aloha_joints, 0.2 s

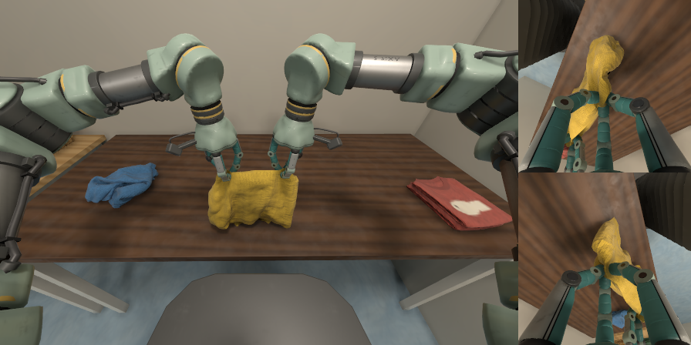R joints 117 26 -97 100 -96 101 98, 465 -65 1002, 2 11 -99, -56 82 8, 3, tips 0 -6 147, 11 8 146, -8 5 147. L joints 109 29 -84 105 -109 114 104, 454 83 1002, 4 -11 -99, 44 89 -8, 4, tips 0 6 146, 11 -8 144, -9 -7 147. Torso joints 248. Base. Head 0 40. Camera 111 0 1293, 76 0 -65, 0 -100 0
[1.894, 0.509, -1.469, 1.828, -1.909, 1.996, 1.818, 0.03, 0.000, 0.006, 0.146, 0.011, -0.008, 0.144, -0.009, -0.007, 0.147, 2.037, 0.452, -1.694, 1.749, -1.684, 1.765, 1.705, 0.02, 0.000, -0.006, 0.147, 0.011, 0.008, 0.146, -0.008, 0.005, 0.147, 0.248, 0.000, 0.000, 0.000, 0.000, 0.699]

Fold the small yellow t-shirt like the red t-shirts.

[1.957, 0.510, -1.449, 1.817, -1.900, 2.021, 1.808, 0.27, 0.000, -0.023, 0.123, -0.022, 0.012, 0.115, 0.029, 0.016, 0.110, 2.095, 0.463, -1.668, 1.746, -1.678, 1.786, 1.695, 0.31, 0.000, 0.025, 0.123, -0.026, -0.016, 0.111, 0.030, -0.018, 0.109, 0.248, 0.000, 0.000, 0.000, 0.000, 0.699]
